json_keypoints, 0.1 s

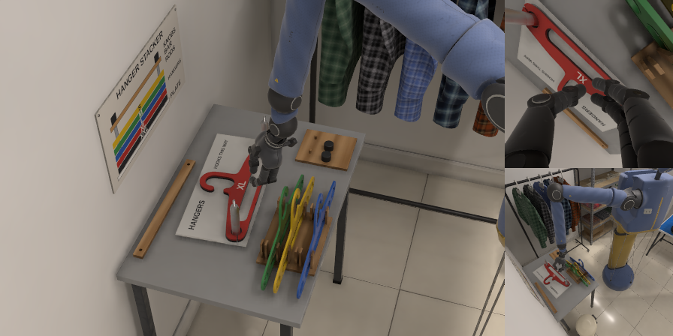R 196 -928 892, 8 -37 -93, 32 89 -32, 8, tips 0 -16 177, 15 15 178, -15 14 178. Base. Camera 1211 302 2504, -45 -55 -71, -75 66 -3
{"arm": {"points": [185.7, -884.4, 1003.7, 191.1, -940.8, 897.0, 200.0, -915.6, 887.9], "thumb": [0.0, -16.2, 176.9], "index": [15.2, 14.5, 177.9], "middle": [-15.2, 14.4, 177.8]}, "base": [0.0, 0.0, 0.000]}

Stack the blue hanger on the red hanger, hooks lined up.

{"arm": {"points": [182.5, -866.2, 1028.4, 187.4, -922.4, 921.5, 204.5, -900.6, 914.6], "thumb": [0.0, -16.4, 177.1], "index": [15.2, 14.6, 177.8], "middle": [-15.2, 14.7, 177.9]}}
